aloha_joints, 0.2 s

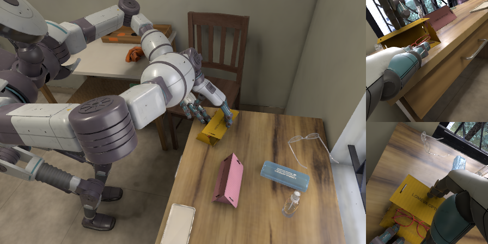R joints 139 20 -108 100 74 -83 109, 759 47 857, -14 8 -99, 88 -44 -16, 119, tips 22 -14 152, 31 128 153, 6 146 151. L joints 121 66 -114 118 66 -12 22, 653 160 708, 7 -33 -94, -71 65 -28, 34, tips 73 -128 91, 37 -178 119, 6 -189 127. Torso joints 292. Base. Camera 766 -668 1548, -12 69 -71, 99 8 -10
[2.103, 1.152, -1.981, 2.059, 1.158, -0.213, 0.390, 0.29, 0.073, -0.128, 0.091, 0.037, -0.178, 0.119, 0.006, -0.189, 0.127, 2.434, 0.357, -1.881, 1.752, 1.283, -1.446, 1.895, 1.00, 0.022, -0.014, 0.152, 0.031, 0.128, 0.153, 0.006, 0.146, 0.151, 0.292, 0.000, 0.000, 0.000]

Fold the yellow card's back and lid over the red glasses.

[2.143, 1.111, -2.025, 2.034, 1.240, -0.268, 0.362, 0.16, 0.072, -0.128, 0.091, 0.037, -0.177, 0.119, 0.002, -0.177, 0.138, 2.426, 0.346, -1.893, 1.756, 1.304, -1.434, 1.909, 0.95, 0.021, -0.014, 0.152, 0.030, 0.121, 0.155, 0.007, 0.124, 0.156, 0.292, 0.000, 0.000, 0.000]
